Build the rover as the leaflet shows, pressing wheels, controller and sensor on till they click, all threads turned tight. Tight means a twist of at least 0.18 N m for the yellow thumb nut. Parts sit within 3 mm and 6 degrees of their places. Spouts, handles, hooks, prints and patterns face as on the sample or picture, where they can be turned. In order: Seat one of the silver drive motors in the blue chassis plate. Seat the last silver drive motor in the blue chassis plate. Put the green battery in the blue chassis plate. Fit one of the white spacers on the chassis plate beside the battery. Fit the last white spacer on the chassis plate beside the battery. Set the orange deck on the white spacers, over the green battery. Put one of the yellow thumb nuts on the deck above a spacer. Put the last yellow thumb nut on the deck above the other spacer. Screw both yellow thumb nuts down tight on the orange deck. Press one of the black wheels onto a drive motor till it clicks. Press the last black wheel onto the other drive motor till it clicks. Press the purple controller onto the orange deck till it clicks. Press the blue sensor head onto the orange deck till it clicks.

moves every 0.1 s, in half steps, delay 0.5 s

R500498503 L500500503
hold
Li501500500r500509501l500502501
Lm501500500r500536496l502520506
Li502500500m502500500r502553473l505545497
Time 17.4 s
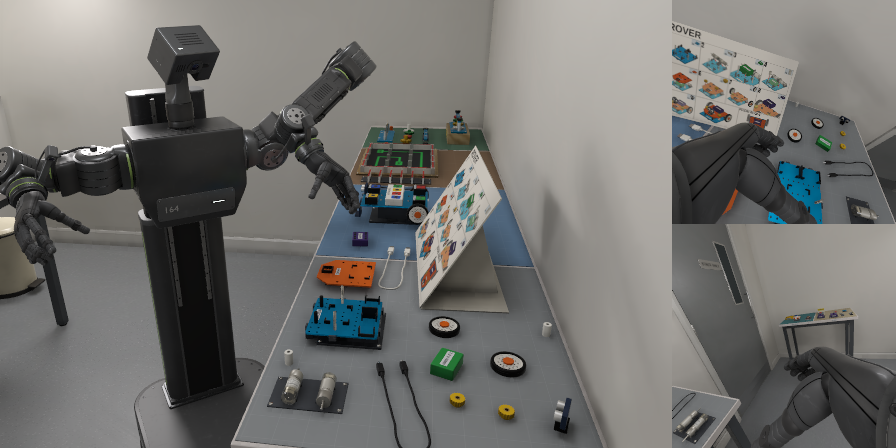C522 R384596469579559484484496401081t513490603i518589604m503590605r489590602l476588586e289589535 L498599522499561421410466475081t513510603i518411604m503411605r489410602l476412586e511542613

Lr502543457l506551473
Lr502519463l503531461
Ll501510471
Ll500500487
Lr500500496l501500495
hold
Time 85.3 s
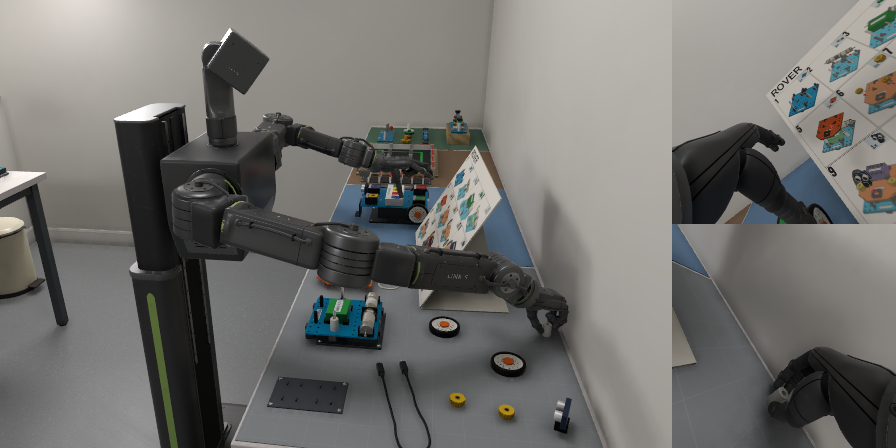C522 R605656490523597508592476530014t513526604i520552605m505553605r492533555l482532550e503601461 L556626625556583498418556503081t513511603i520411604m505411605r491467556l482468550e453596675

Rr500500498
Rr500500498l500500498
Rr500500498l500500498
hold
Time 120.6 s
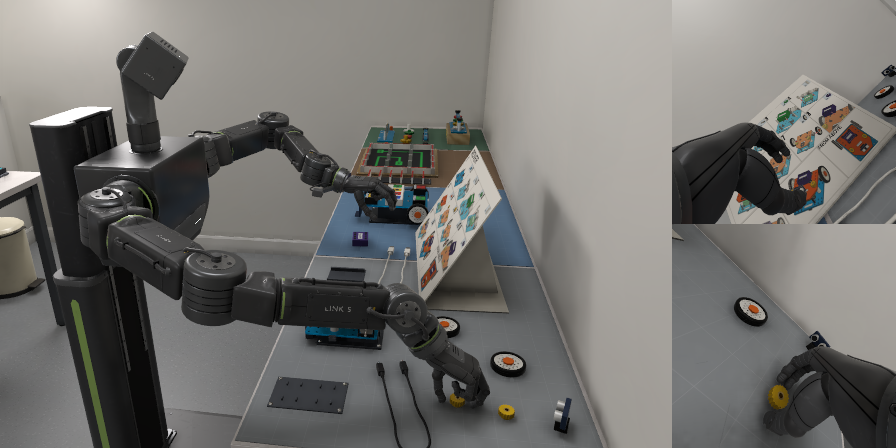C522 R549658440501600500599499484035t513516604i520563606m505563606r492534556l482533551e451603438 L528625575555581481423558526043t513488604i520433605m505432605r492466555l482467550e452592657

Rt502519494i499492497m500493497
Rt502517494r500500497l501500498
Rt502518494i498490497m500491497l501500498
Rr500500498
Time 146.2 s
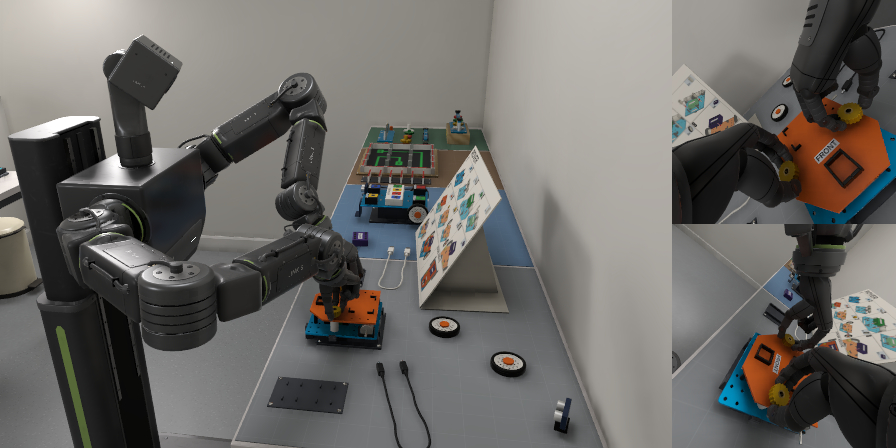C522 R498643486499600498549502587023t512522604i520557605m506557605r492534555l482533550e448590404 L501642512499600500405499531020t514477604i520444605m505444605r492466554l482467549e480557580

R500496503499600498500i499495499r500500498l500500498e553436578 L502498499496598498500e524616535
R500498503498604501500e553396608 L501498502496606501500i499505499m500504499r500500498l500500498
R500498503498616501500t502510498r500500498l500500498e544362642 L498498501497618502500
R500496500497616500500t502506499i499497500m500496499l500500499e530364653 L497498500497616502500t499493498i500503499m500502499
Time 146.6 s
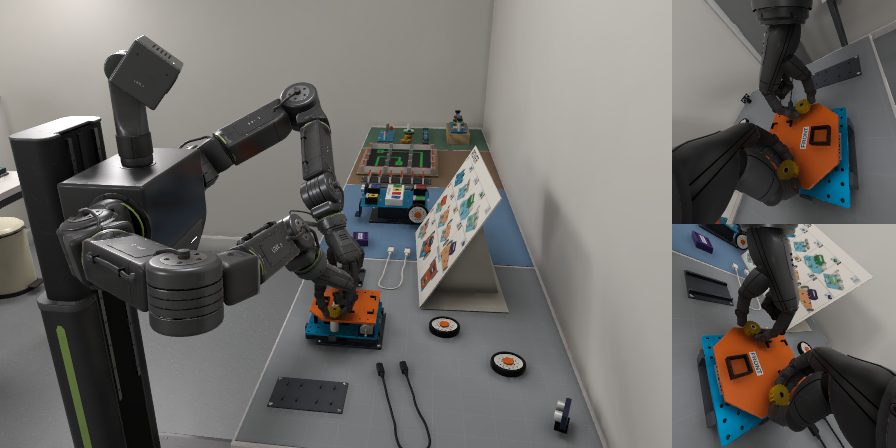C522 R498643486499600500594501534020t512523604i520556605m505555605r492534552l483533547e450587407 L501643512499600502450498586019t514475604i520444605m505444605r492467552l483467547e478564597

R499494498496582498500t501501500i500499500m500499500r500500501l500500501e512402619 L496498501497582502500t499499500i500502500m500501500r500500501l500500501
R499494498498528497500t501499500i500501500m500501500l500500501e493434568 L497498500497526502500t500501500i500500499m500500499
R499496498499458498500t501499500i500502500e475450506 L497500500500456500500t500502500i500499499m500499499
R499498498500410500500t501499500i500503500m500502500 L497500500502406499500t500503500i500499500
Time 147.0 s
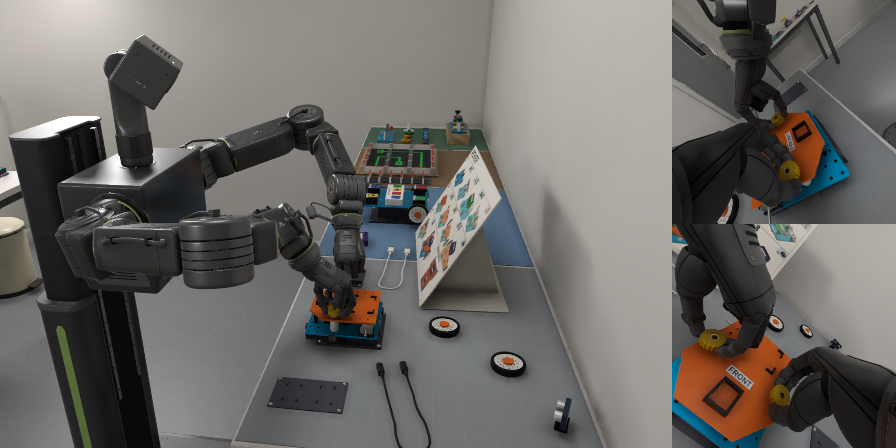C522 R497643487499600501597502475019t511524604i520555605m506555605r492534550l482533545e459578418 L502643512500600502506498600019t515476604i520444605m505445605r492467549l482467545e481578602

R496498498498388501500t501499500i500503500m500503500 L496498501500386500500t500503500i500498500m500498500
R496500498498386501500t500499500e461530394 L496496498497388500500i499499500
R496500498500390500500e461548392 L496498498498394501500e483438500
R498500497501392502500t500499500i500501500m500501500r500500501l500500501e460558397 L493498498498396501500e496484498
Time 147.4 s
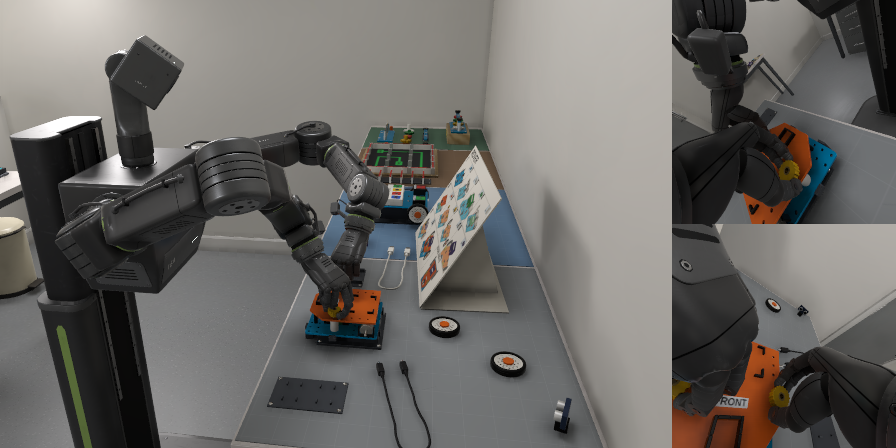C522 R498643487500600501579500438022t510521604i520555605m506556606r492533550l482533545e462559438 L502643512500600500546500589021t514477604i520443605m505443605r492467550l482467545e484587598

R498500497501394502500t501499500r500500502l500500502e464554415 L496498498497394500500
R499500498501396502500i500501500l500500503 L499496498496394498500
R500498500502400499500r500500502e480514470 L502496499498398497500i500501500
R503496500503402498500e490536470 L502496499498400497500e527498442
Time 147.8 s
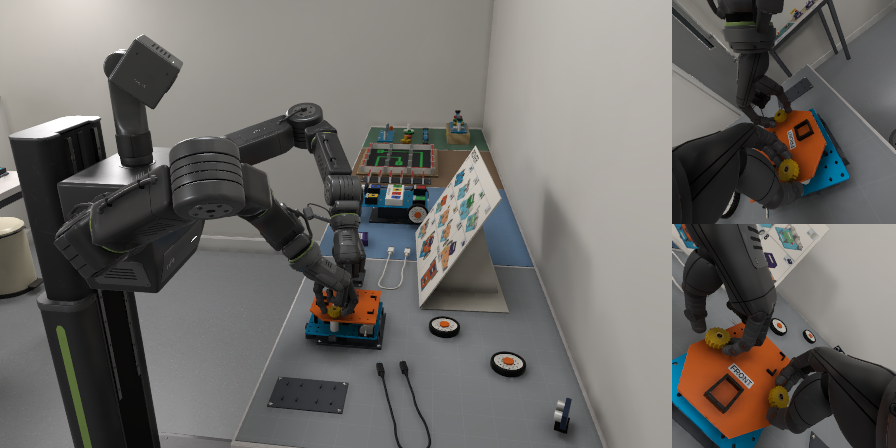C522 R498642487499600500600501498027t512520604i520559605m506559605r492534551l482533545e456557428 L502643513500600501482499598027t514480604i520441605m505441605r492467550l482467545e480577603

R503496500503402498500r500500502l500500501e500588460 L499498498499400498500e527480422
R503498500504398499500l500500501e511618464 L499498498500396500500e520450397
R499500498503388500500r499500502l500500501 L499498498503388500500e509420368
R497498500503376500500 L500498500503378500500e491402342
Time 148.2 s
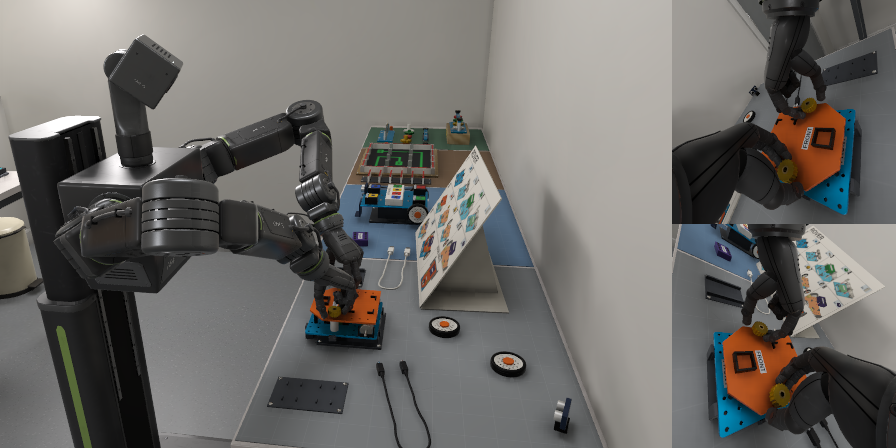C522 R497643486498600499582503557028t512519604i520560605m506560605r492534553l482533548e450565414 L501643512499600500429499570027t514480604i519441605m505441605r492467550l482467545e480575602

R494496502504392499500t500502500i500497500m500498500 L498496501503392498500t498496500i501503500m501504500r500500505l500500505e479410356
R495496504504432499500t501505499m500497499r500500499 L500496503502432496500i501500500m501501500e477436402
R497498502502496499500t500502500m500498500r500501500 L500498503502494499500t499499500i500500501e477454462
R500500503499560498500t500501500 L498498504500560500500t500499500e484476532
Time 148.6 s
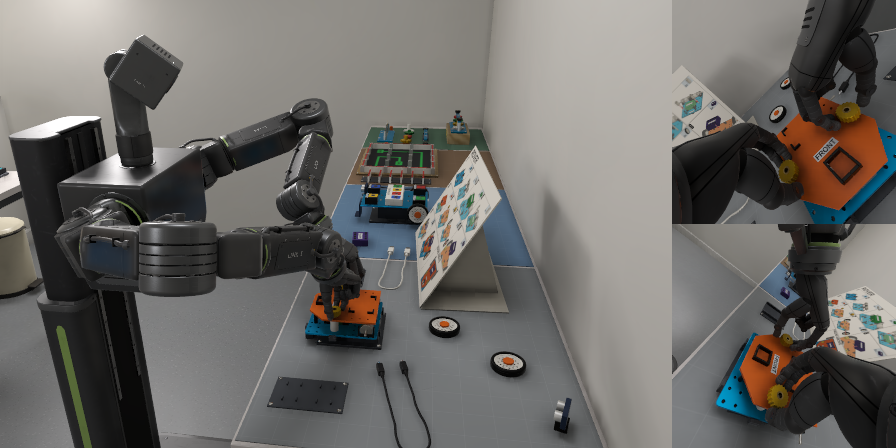C522 R498643486499600498537502593029t512519604i520560605m506560605r492533555l482533549e449575408 L502643512499600499402499517027t514481604i519441605m505441605r492467550l482467545e484572590

R498500501497602500500t500505499i499497499m500497499r500500499 L497498502500602500500t500494499i499502500m500503500r500499500l500500499
R497498502500616500500t501510497i499495498m499495498r500500497l501500498 L497498502500616500500t500489497i500505498m500505499r500500498l501500498e497522612
R497498502502614499500t501510497i499494498m499495498e475426496 L498498504500616500500t501489497e499548626
R497498502502610499500i499493499m500494499e487460500 L500500503500614500500t500489497i500505499m499507498r500500498l501500498e499564626
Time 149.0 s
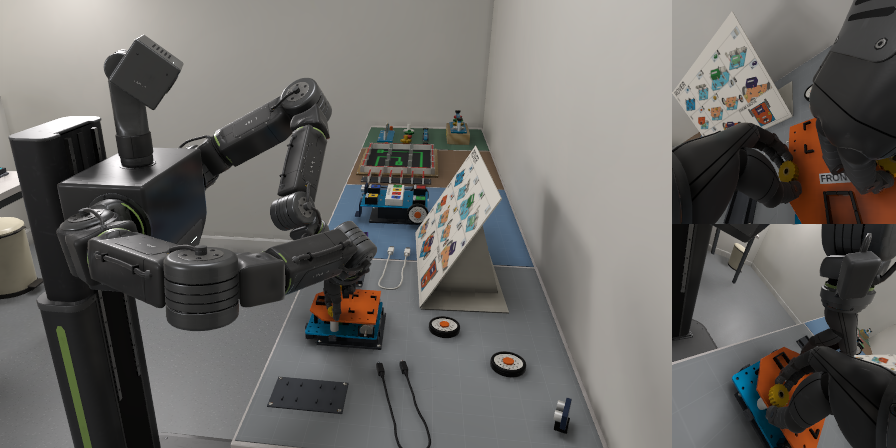C522 R498642486500600500483500598024t513522604i520558606m506558605r491533555l482533550e454587411 L502643512501600499407500464023t513478605i520442605m505442605r492467554l482467550e482558568

R497496502502610499500m500495499r500500498l500500498 L500498503499612498500r500500498l501500498e493564610
R500496503503608498500i499494499r500500498 L498500501499610498500r500500498e488546584
R500496503502604496500t502509498r500500498l500500498 L498498501497604500500i499505499r500500498l500500498
R500496503502600496500 L498498501497598500500e492512529
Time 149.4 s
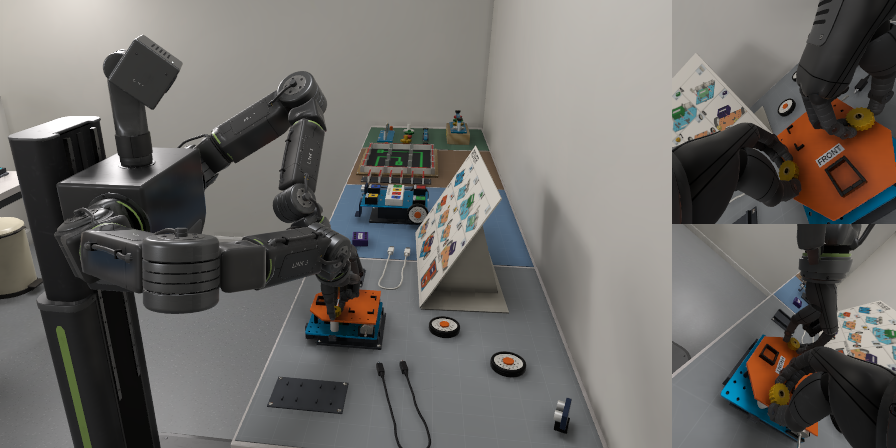C522 R498643486499600498537502593020t512524604i520557605m505557605r491534553l482533549e450580407 L502643512500600500402500518020t514476604i520443605m506443605r492466554l482467549e480555577

R500496503500598497500r500500498l501501498 L502498499497594500500t499491498m501506498r500500498l500500498e504546529
R500496503499600498500e548472571 L502498499497596500500e519600538
R500496503500602500500e548440597 L503498500497600500500
R501498502498612501500t503510498r500501498l500500498e543406630 L500498503498614501500i500503499m500504498r499499498l500499499
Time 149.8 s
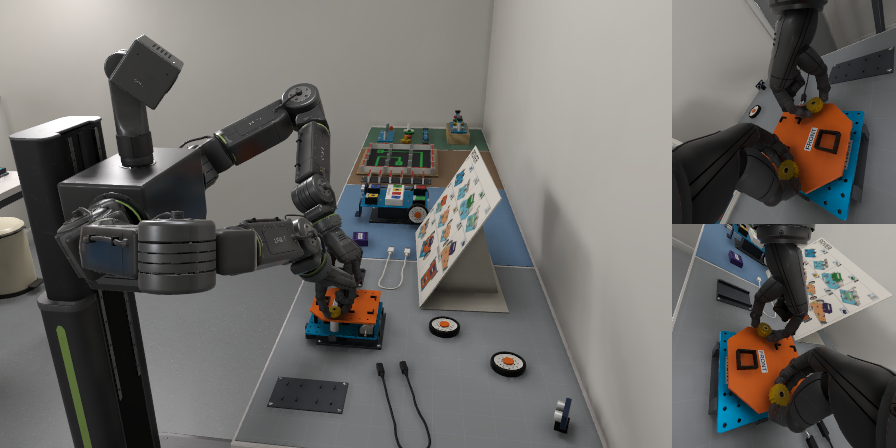C522 R497643486498600499581502559020t512524603i520556605m505556605r492534551l482533547e449575408 L502643512499600501428499569019t514475604i520444605m504444605r492467552l483467547e479564595

R500498500497622500500t503509498i500496499m500497499r500501499l500500499e534398655 L498498501498622501500t499492498i500502500m500503499r500499499
R499496498496598498500t501504499i500498499m500498499e518416631 L497498500496598501500t499497499i500502499m500502499
R499496498496554498500t500499500i500501500m500501500r500499501l500500501e504448582 L497498500496554501500t500501500i499501500m500501500r500501501l500501501
R499496498497484500500m500501500 L497498500497484500500t500502500i499500500m500500499
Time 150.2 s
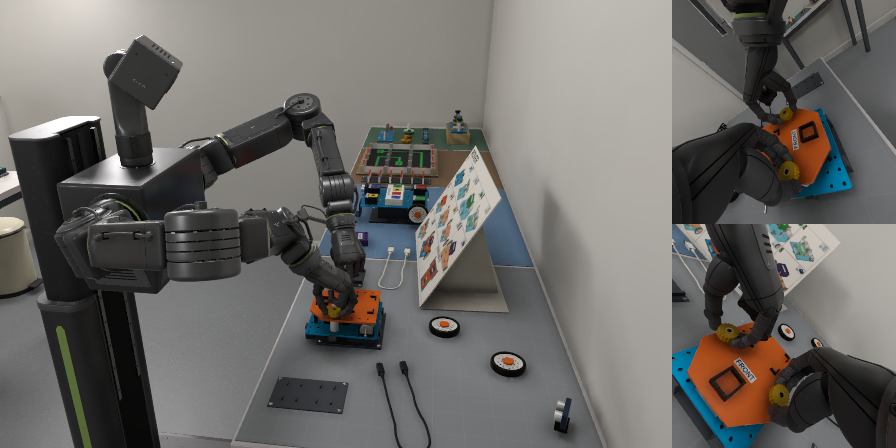C522 R497643487499600501600501497020t511523604i520556605m505556605r492534549l482534544e455574415 L502643512500600501484498599020t513477605i520445605m505445605r492467549l482467545e479571601

R497496500498424501500t501499500i500502500m500502500e472486453 L497498500502424499500t500503500i500499500m500499500
R497496500500392500500t501498500i500503500m500503500 L497498500502390499500t500503500i500498500m500498500
R496498498500386500500m500502500e462520399 L496498498500386500500t500503500i500498500m500498500
R496500498500390500500r500500501l500500501e463542390 L496498498497390500500e478428504
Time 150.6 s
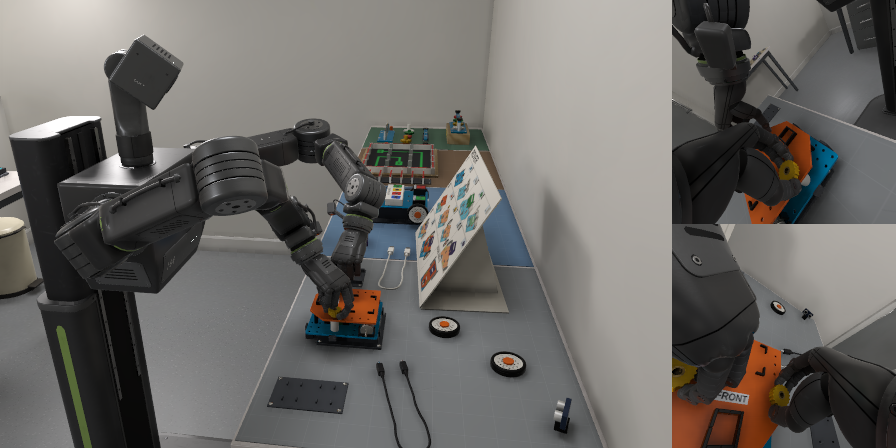C522 R498643487500600501580501439021t511523604i520556605m505556605r492534548l482534543e461559437 L502643512500600500545500590021t514477604i520444605m505443605r492466548l482466544e484586598

R498500497500392500500t501499500i500501500m500501500r500500503l501499502e462558393 L494498499498394501500t500502500e491468502
R498500497500392500500l501498503e462562403 L494498499498394501500r500500501
R499500498500394500500 L499496498497396500500
R499500498503398500500r500500502l500499502e475516464 L500496497498398497500m500501500
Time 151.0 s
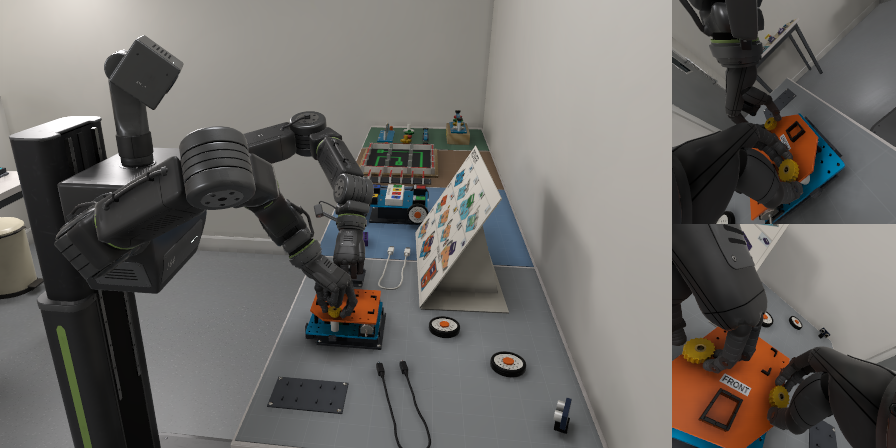C522 R498642487500600500597500475026t511520604i520558605m505559605r492533549l482534544e458555435 L502643513500600502505498600026t514480605i520441605m505441605r492467549l482467545e482582602

R500498500503402500500e486524471 L500496497498400497500
R503496500503404498500r500500502l500500501e497568462 L500496497498400497500r500500501l500500501e528492431
R504496502503400498500l500500501e507612460 L499498498499398498500t499500500r500499503e524462405
R500500500503392500500 L499500498500392500500m500499500l500500501e513432378
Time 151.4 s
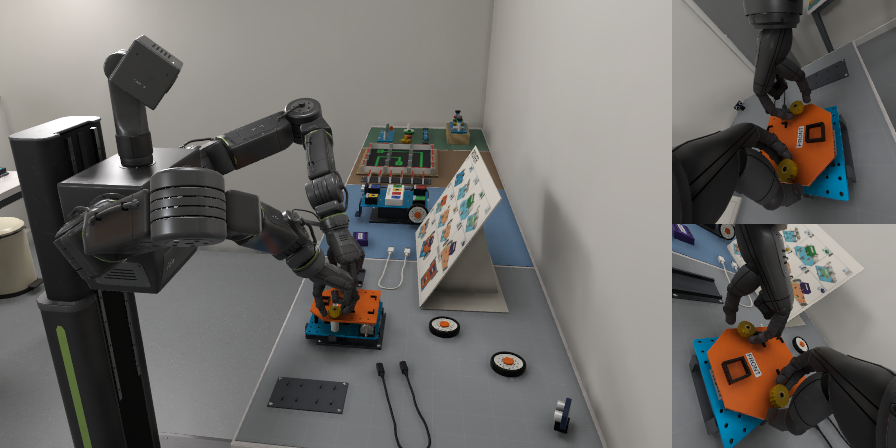C522 R497643487499600499595501531028t512519604i520560605m505560605r492533551l482533546e451563417 L501643513499600502452498588029t514482604i520440605m505440605r492467549l482467545e479574603

R498500497503380500500r500500501l500500501 L499500498503382500500r500499503l500500501e497404350
R496498501503380500500t501502500i500497500m500497500r500501501l500501501 L498498501503382500500t500497500i500504500m500503500r500500503l500500504e480402343
R495496504504414499500t501504500i500496500m500495500 L500496503503414498500i500502500m500501500e476424381
R498498504503466500500i500496500 L500496503502466499500t500492498i500504499m500503499r499500500l501500502e477454440
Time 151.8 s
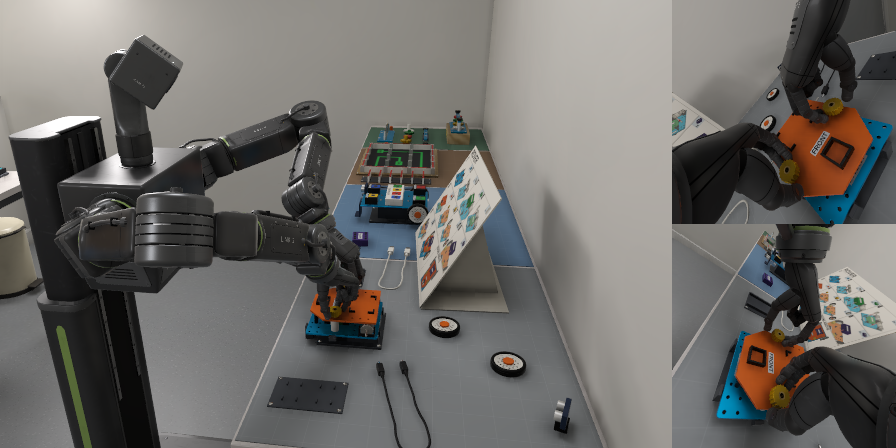C522 R497643486499600498561502579029t512519604i520560605m505560605r492533553l482532548e448568410 L502643512499600499411500545029t514482604i520440605m505441605r492467550l482467545e483575596

R498498501500538500500t500501500i500499500m500499500 L500496503502534499500t500499500i500501500m500501500r500500501l501500501
R498500501497590500500t500504499i499498499m500498499r500500499l500500499 L497498502500588500500t500497499i500503499m500502500r500499500e489490566
R498498501499614498500t501508498i499497499m500497498r500500497l501500498 L497498502500614500500t500493498i499504499m500503499r500499498l500499498e494508602
R497498502500616497500t501508498i499496499m500496498 L497498502500618500500t500489498i499506499m500504499r500500497l500500498e500538623
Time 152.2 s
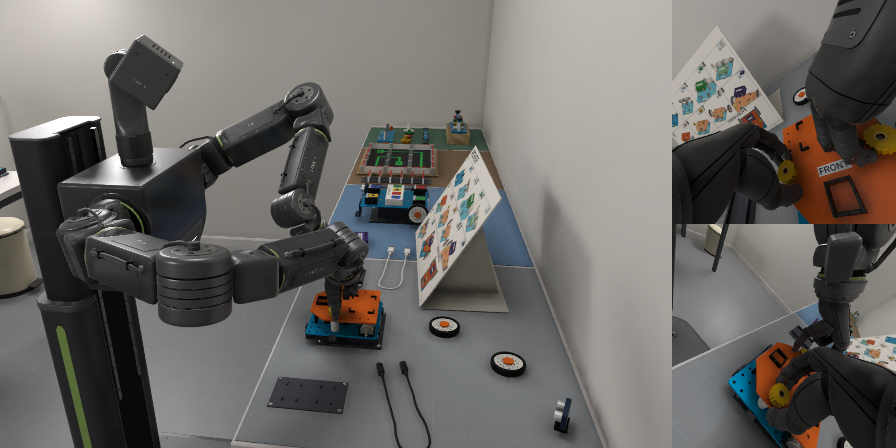C522 R498643486500600498492501600026t512520604i520559605m505559605r492534555l482533550e453585409 L502643512499600499404499474026t513480604i520442606m505441605r492466555l482467548e484561573

R497498502502612499500t501508498i499495499m500495498l501500498e481438502 L497498502500614500500m500504499e502560629
R495498504502610499500t501509498i499494499m500495499r500500498l500500498e494480502 L500498503499612498500i500507498m500505498r500500498l501500498e497568620
R497498502503608498500r500500498l500500498 L500500503497610500500m500506498r500500498e489552596
R498496501502604496500m500494498r500500498l500500498 L500500503497604500500i499507498r500500498l501500498
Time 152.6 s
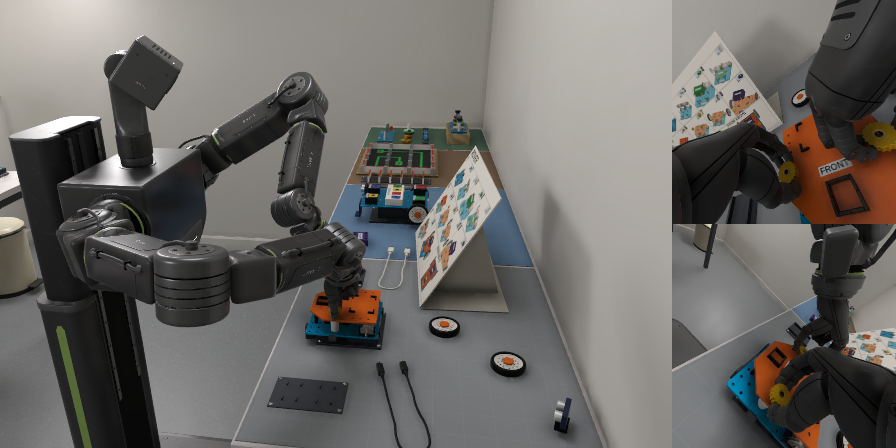C522 R498643486499600498514502599022t512523604i520557605m505557605r492534554l482533549e452585409 L502643512500600500400500494022t513478604i520444605m505443605r492466555l482467550e480555570

R501496502502598496500r500500498 L500500503497598500500r500500498l500500498e486498528
R501496502500594497500r500500498l500500498 L501498502499592498500e497518522
R500496503502594499500e544482559 L502498499497592500500r500500498l500500498e511572534
R500496503500596500500e547452582 L502498499497596500500e520614537
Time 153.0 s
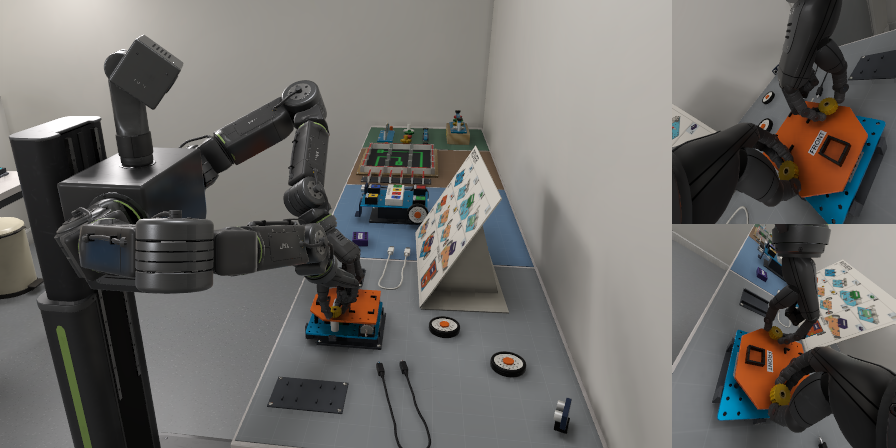C522 R497643486498600498566503575020t512524603i520557605m505557605r492534552l483533547e448574408 L502643512499600501414499551020t514476604i520444605m505443605r492466552l482467547e480562590

R500498503500602500500m499495499r499501499l500501499e543422608 L501498502496604501500t500490497r500499498l500499499
R498498501499614498500e537402640 L500498503497616502500
R499496498499614498500t501506498i500497499m500497499r500500499e526404648 L498498501497616502500t499493498i500504499m500503499
R499496498497580500500t501501500i500499500m501499500r501499500l500499500e510428613 L497498500496582501500t499499500i500502500m500501500r500501501l500501500
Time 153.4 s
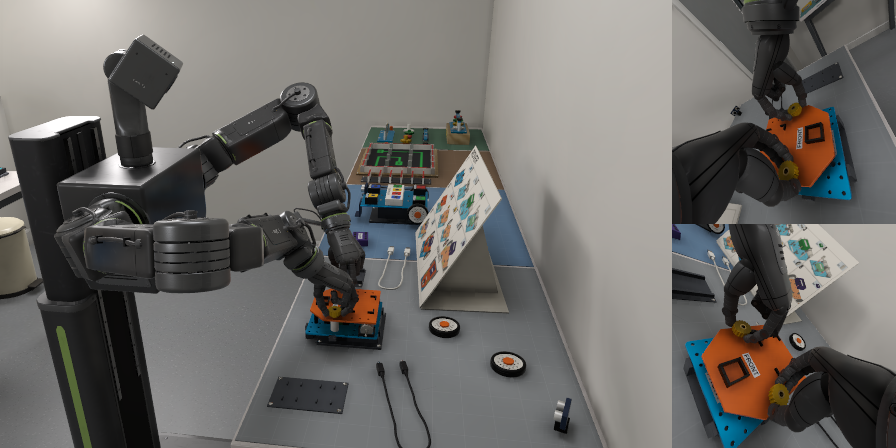C522 R498643486499600500598501518020t512524604i520556605m506556605r492534549l482533544e453576411 L502643512500600502463498593020t513476604i520445605m505444604r492466550l482467545e478564598

Rt500499500i500501500m501500499r501499501 L497498500496540501500t500502501i499500500m500500499
Rt501499500i500502500m500501499 Lt500502500i499499499m500499499
Rt501499500i500503500m500502500 Lt500503500m500499500
Rt500499500m500502500 Lt500503500i500498500m500498500
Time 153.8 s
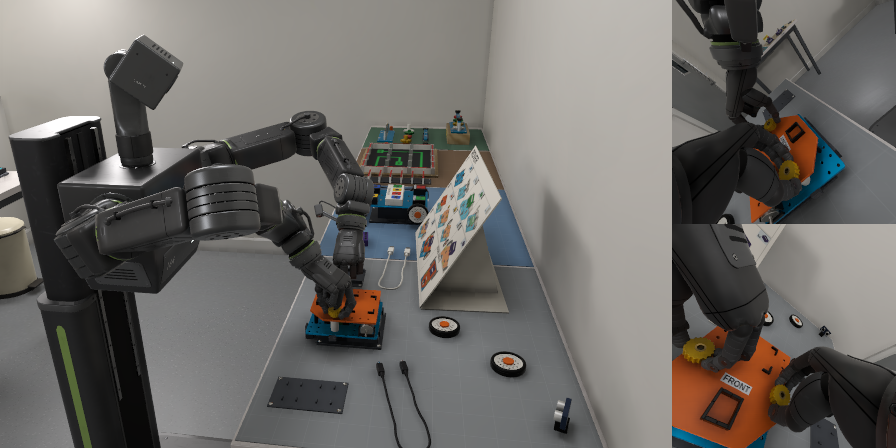C522 R498643487499600502591501458020t512524604i520556605m505557605r491535548l482534543e460565428 L502643512500600502524498597019t514476604i520444605m505444605r492465548l482466543e482582601

Rt500499500
Rt500499500i500501500r500500501l500500501 Lt499502500m500499500r500500501l501500501
Rt500498500r499500503l500501503 Li500499500r500500502l500500501
Ri500501500r499499503l500500503 Lm500500501r500499504l500500503
